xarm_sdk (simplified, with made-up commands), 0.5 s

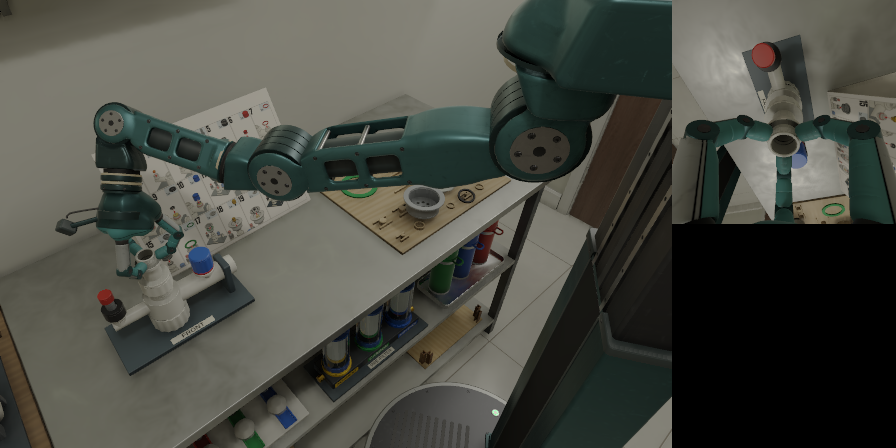R 656 81 178, 0 0 -100, 18 -98 0, 28, tips 0 -23 135, 19 11 136, -18 11 136. Base. Camera 171 529 783, 21 -70 -68, -96 -27 -2
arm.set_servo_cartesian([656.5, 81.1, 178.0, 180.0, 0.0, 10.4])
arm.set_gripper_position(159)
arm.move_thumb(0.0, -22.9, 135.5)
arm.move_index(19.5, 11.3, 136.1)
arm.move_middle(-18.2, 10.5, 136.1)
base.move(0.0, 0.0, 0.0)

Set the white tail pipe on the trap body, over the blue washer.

arm.set_servo_cartesian([656.4, 81.1, 168.9, 180.0, -0.1, 10.4])
arm.set_gripper_position(73)
arm.move_thumb(0.0, -19.4, 133.5)
arm.move_index(12.5, 9.2, 132.5)
arm.move_middle(-13.6, 7.0, 132.8)
